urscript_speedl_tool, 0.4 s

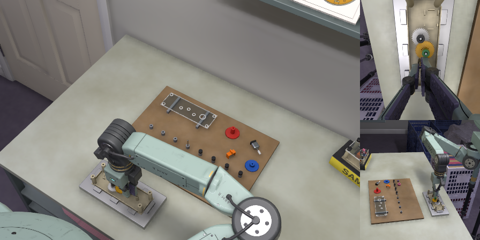R -135 1086 586, 1 100 0, 55 -1 84, 2. Base. Camera 1148, 0 80 61, 100 -1 0

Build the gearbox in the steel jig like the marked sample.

speedl(in_tool([0.001, 0.000, -0.024, 0.00, 0.00, 0.00]), a=5)
rq_move(255)
set_base([0.000, 0.000, 0.000])
